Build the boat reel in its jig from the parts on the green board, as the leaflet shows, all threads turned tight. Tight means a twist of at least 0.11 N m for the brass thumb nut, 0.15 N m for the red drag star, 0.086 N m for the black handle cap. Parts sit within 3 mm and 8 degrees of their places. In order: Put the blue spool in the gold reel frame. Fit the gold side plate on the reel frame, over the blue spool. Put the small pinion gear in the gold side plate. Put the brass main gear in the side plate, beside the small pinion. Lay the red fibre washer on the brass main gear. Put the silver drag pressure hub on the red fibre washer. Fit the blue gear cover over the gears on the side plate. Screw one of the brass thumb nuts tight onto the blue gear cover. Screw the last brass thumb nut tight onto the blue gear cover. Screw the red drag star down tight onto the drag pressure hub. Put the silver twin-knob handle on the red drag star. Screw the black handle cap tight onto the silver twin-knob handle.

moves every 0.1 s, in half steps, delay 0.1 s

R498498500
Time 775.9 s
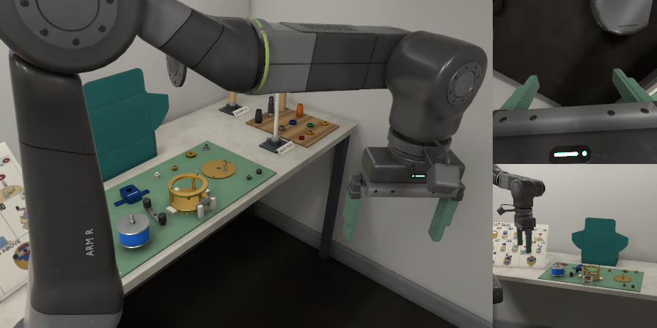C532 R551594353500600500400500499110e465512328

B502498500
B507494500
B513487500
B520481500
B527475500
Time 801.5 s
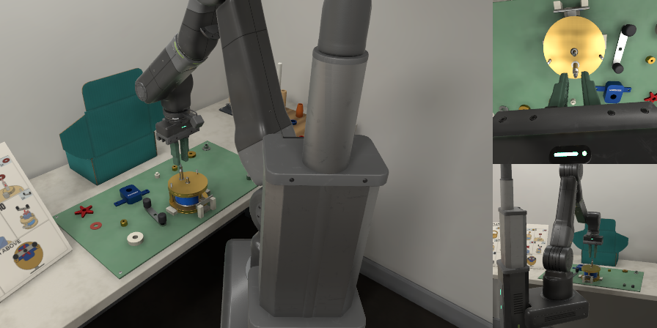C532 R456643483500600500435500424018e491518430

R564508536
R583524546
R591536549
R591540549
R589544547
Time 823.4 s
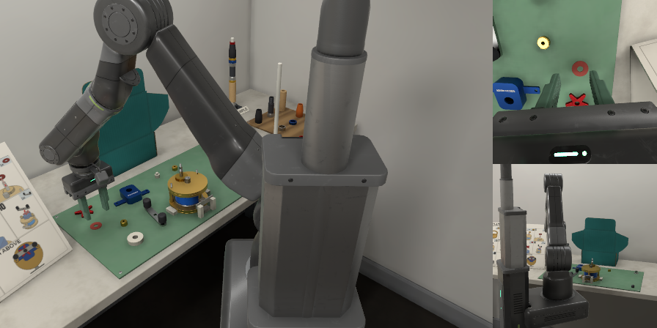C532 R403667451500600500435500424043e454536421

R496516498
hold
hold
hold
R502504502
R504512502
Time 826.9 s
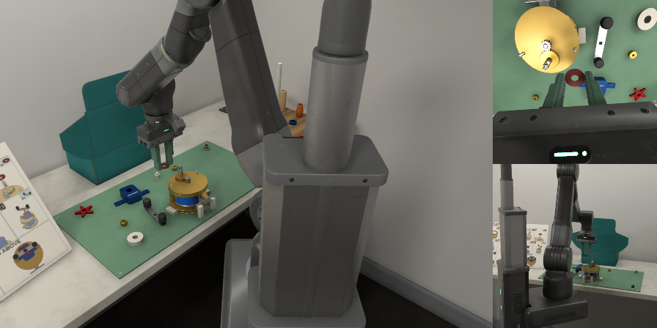C532 R447644478499600500435499424029e486519428

R543502525
R523514513
R508512503
hold
R502500498500502500500
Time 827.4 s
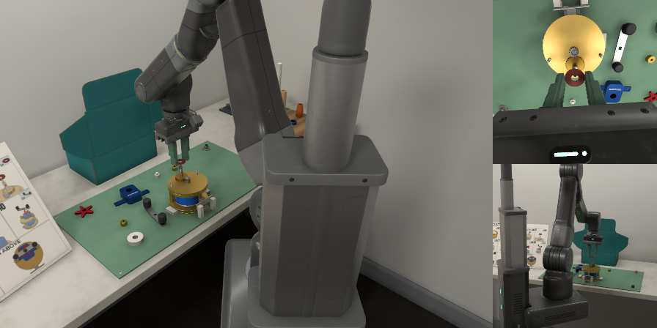C532 R455645483500600500435500424029e490518430

hold
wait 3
R500502498
R500506498
R502508498
R502508500
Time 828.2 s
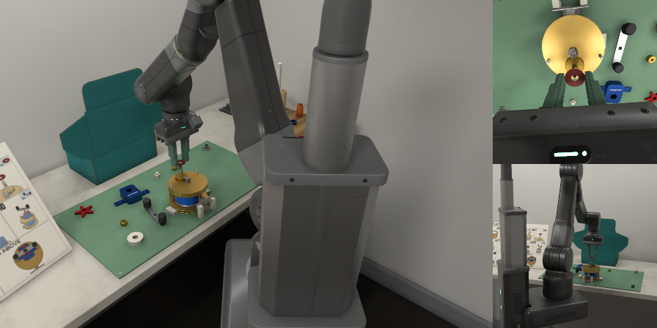C532 R455646483500600500434500425029e490519431

R502510500
R502512500
R502512498
R502510498
R502510498
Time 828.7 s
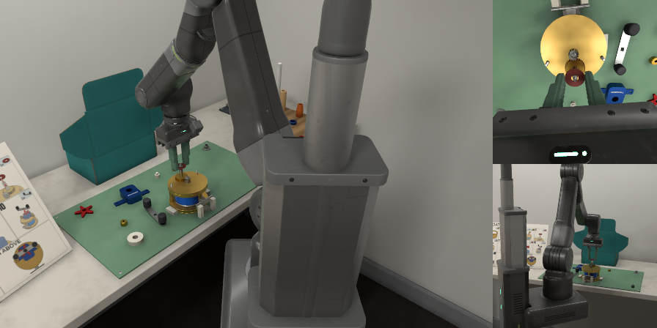C532 R455649483500600500434500425029e488520432

R502510500
R502510500
R502510498
R502510498
R500510498
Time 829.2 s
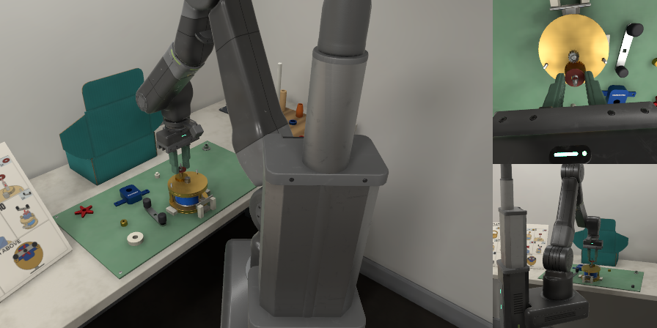C532 R455652483500600500434500425029e486521434

R500512500
R502512498
R502510498
R502508500
R502510500
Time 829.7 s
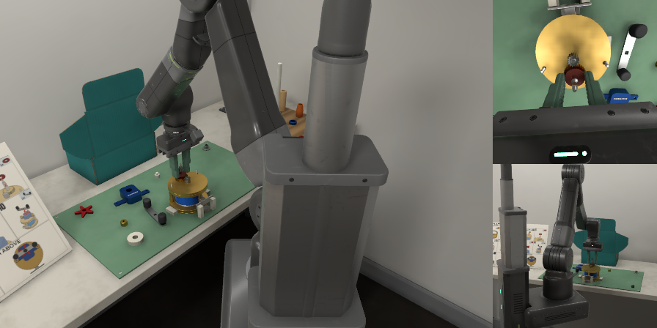C532 R455655483500600500434500425029e484522435

hold
hold
hold
R502500498500500500510
R502500498500500500508
hold
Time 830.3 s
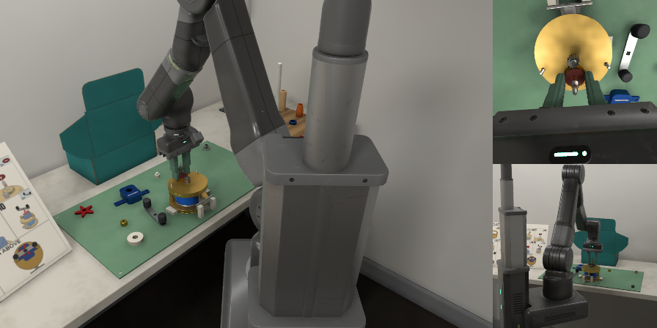C532 R455656483500600500434500425029e484523436

hold
R500490500
R500468500
R502450500
R504440502
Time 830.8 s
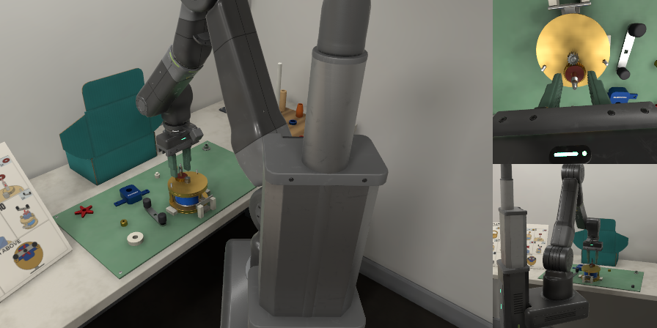C532 R455652483500600500434500425037e485522435

R506446519
R508464549
R513486578500500500497
R514504598
R517516607
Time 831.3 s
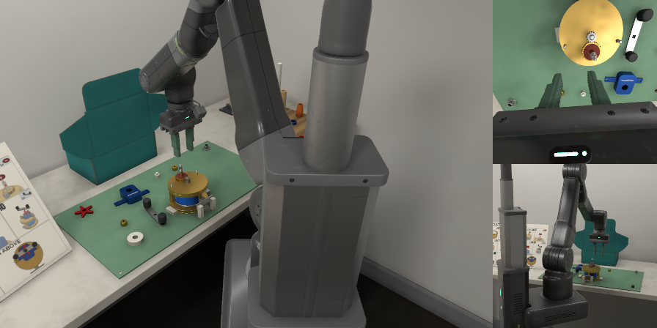C532 R457643495500600500434500425037e490520435

R517522607502498500500
R518526605
R516530605
R516532605
R516534603
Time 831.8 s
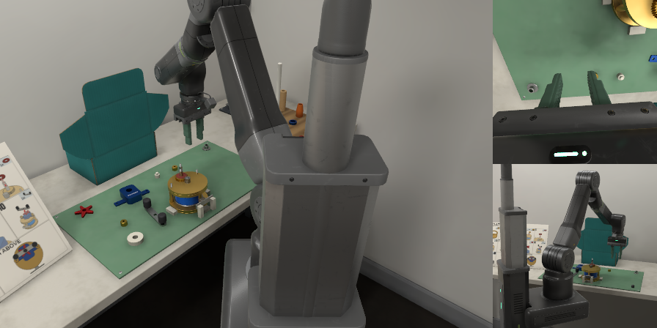C532 R461650524500600500435500424036e486531455

R516536601
R516542599
R515546594
R512550584
R511546562
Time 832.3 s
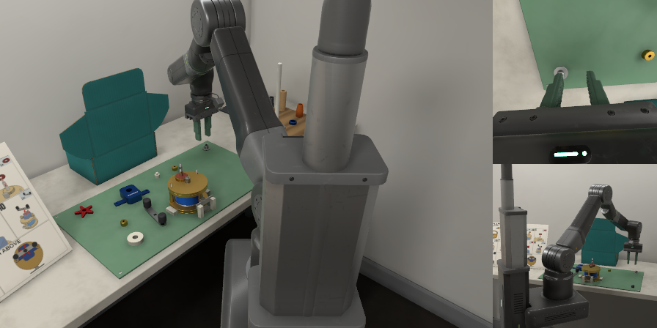C532 R465661551500600500435500424034e484548475

R506538533
R503524510
R502510500
hold
hold
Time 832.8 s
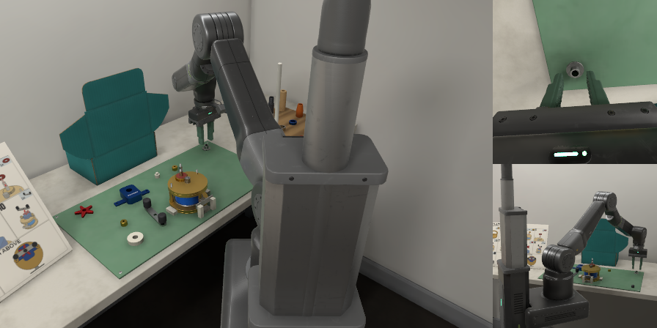C532 R466669558500600500435500424034e483558483

hold
hold
hold
R500496498
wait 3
R502504496
R502512496
R500520496
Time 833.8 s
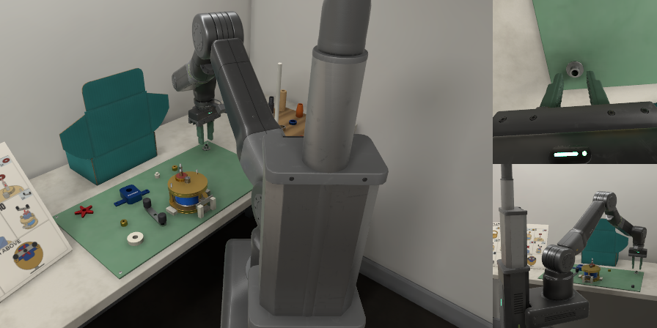C532 R465669557500600501435500424034e483557483

R500524498
R502520498
R502512498
hold
hold
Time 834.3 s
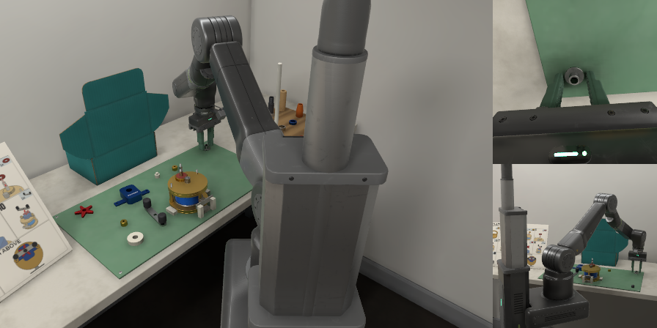C532 R466674557500600500435500424034e483560484

R502498500500500500473
hold
R502498498
hold
hold
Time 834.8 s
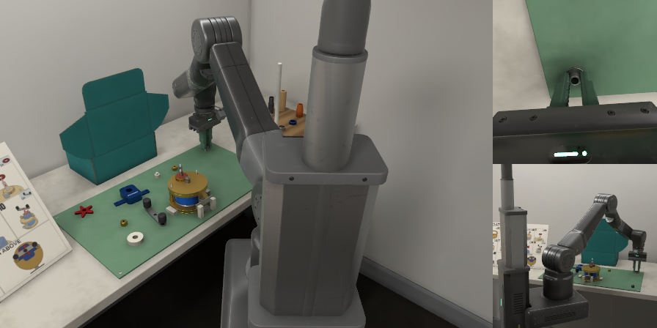C532 R466675557500600500435500424015e483560484

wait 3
R501480494
R500462484
R495446457
R493442429
R489440410
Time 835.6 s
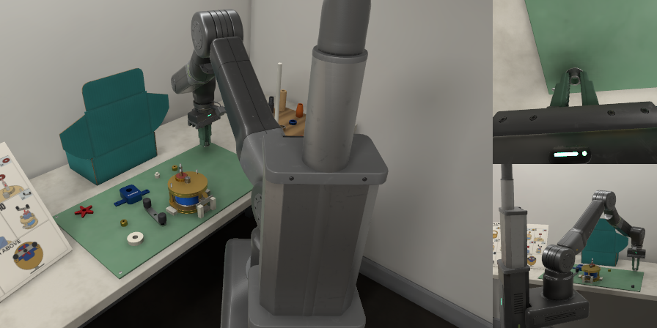C532 R465668553500600500435500424015e483554480

R488446402
R488450400
R488452398
R488454398
R488456398
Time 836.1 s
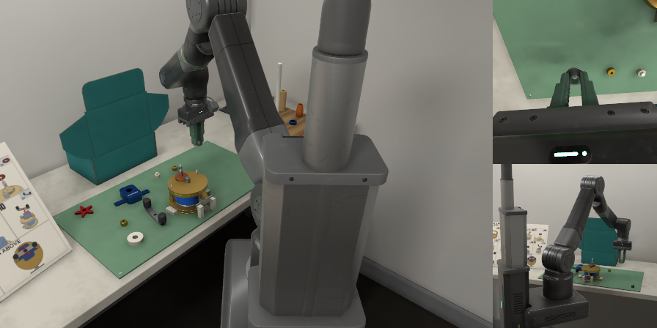C532 R461654528500600501435500424015e485535461

R488460396
R489462394
R487464394
R486468396
R489478404
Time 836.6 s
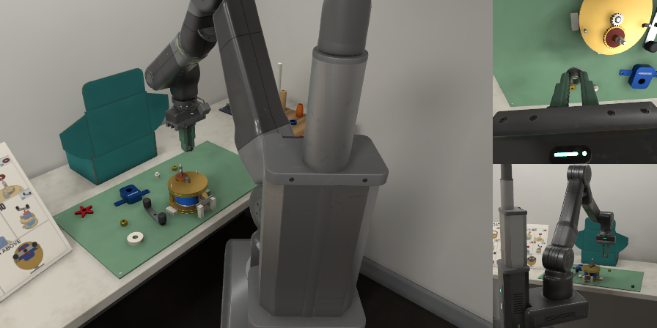C532 R458644500500600501435501424015e489522440

R492488420
R494504449
R499514476
R501512492
hold
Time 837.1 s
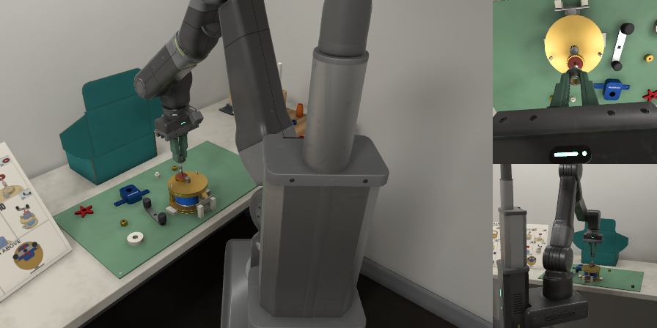C532 R455643483500600500435500424015e492518429

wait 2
R502500500
hold
R502502500
hold
R502500500
hold
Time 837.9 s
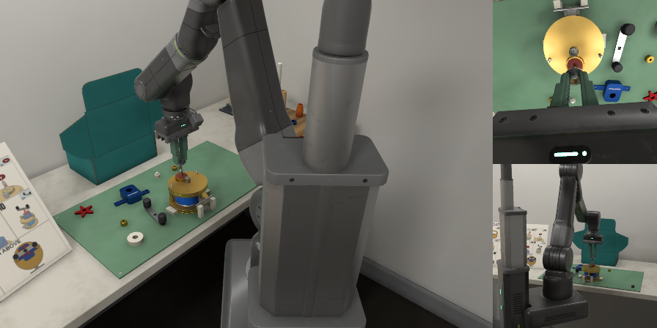C532 R455644483500600500435500424015e491518430

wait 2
R502500500
R500504500
R500508500
R502510498
R502510498
R502510500
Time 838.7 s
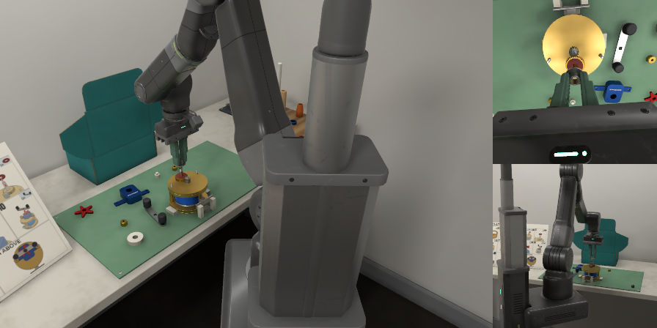C532 R455645483500600500435500424015e490519431

R502510500
R502510498
R502510498
R502510498
R502510500
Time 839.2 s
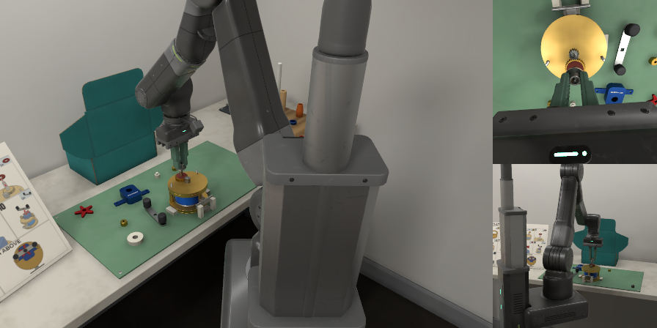C532 R455648483500600500435500424015e488520432

R502510500
R502510498
R502510498
R502512500
R502512500
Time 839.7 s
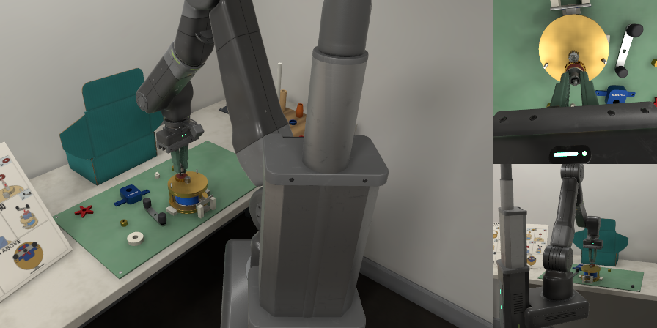C532 R455651483500600500435500424015e487521434

R502510498
R502510498
hold
R502502500
hold
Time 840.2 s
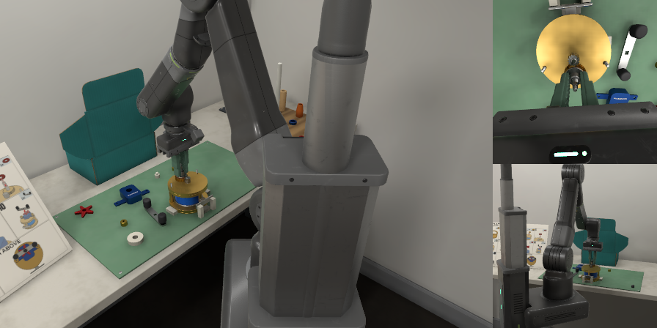C532 R455654483500600500435500424015e485522435

hold
R502500500500502500510
R502498498500502500509
R502498498500500500500
hold
